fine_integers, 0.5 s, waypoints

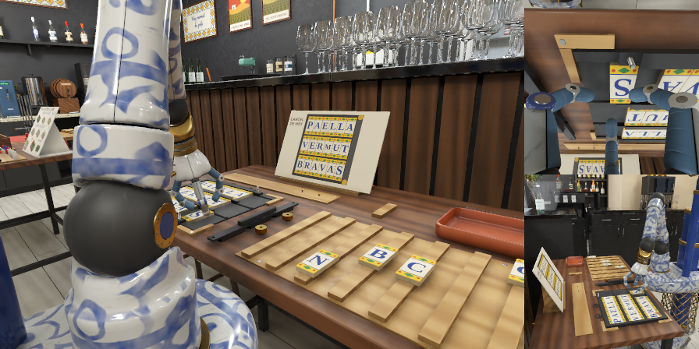R 361 292 21, 25 0 -97, 48 87 13, 54, tips 0 -35 136, 30 17 136, -30 17 136. Base. Camera -63 -344 291, 68 69 -25, 70 -71 -4
36080,29168,2144,7397,28006,969,5370,0,-3485,13606,3016,1733,13605,-3027,1742,13649,0,0,0

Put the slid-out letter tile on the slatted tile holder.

35891,30744,90,7493,27982,949,5409,0,-3509,13673,2982,1729,13642,-3061,1752,13659,-7,-8,-2
